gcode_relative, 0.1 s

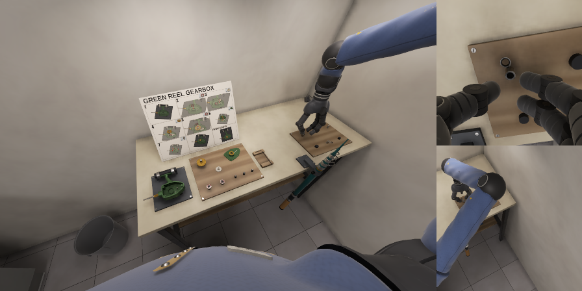R 688 -489 58, -12 -5 -99, 13 -99 4, 20, tips 0 -22 176, 15 21 178, -15 21 178. Base. Camera 133 -9 591, 65 -1 -76, -2 -100 0

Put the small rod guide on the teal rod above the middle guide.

G91 G1 X0.4 Y-0.4 Z-4.8 A-0.2 B0.1 C-0.7 S20.4
